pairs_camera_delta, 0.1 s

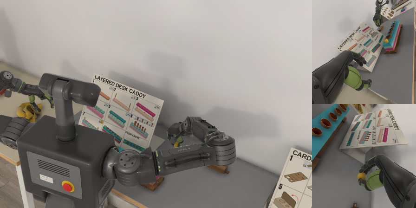R 92 179 1831, 11 70 71, -67 -47 57, 15, tips 15 30 124, 24 59 126, 7 61 125, -10 42 56, -22 42 51. L -527 15 1920, 30 78 54, -94 33 5, 51, tips 15 -14 124, 23 -80 126, 7 -80 125, -10 -40 66, -21 -39 59. Base. Camera 1300, 4 -82 -57

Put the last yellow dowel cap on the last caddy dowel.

R: position x=-29 y=+15 z=-43 rotation rx=-0.7 ry=-1.9 rz=-1.1 grip=-14 thumb thumb_x=+2 thumb_y=+23 thumb_z=-8 index index_x=-2 index_y=-12 index_z=-5 middle middle_x=-1 middle_y=-11 middle_z=-5 ring ring_x=+0 ring_y=+0 ring_z=+0 little little_x=+0 little_y=+0 little_z=+0 | L: position x=+0 y=+0 z=+0 grip=-1 thumb thumb_x=+0 thumb_y=+0 thumb_z=+0 index index_x=+0 index_y=+0 index_z=+0 middle middle_x=+0 middle_y=+0 middle_z=+0 ring ring_x=+0 ring_y=+0 ring_z=+0 little little_x=+0 little_y=+0 little_z=+0 | base forward=+0 left=+0 turn_left=+0.0
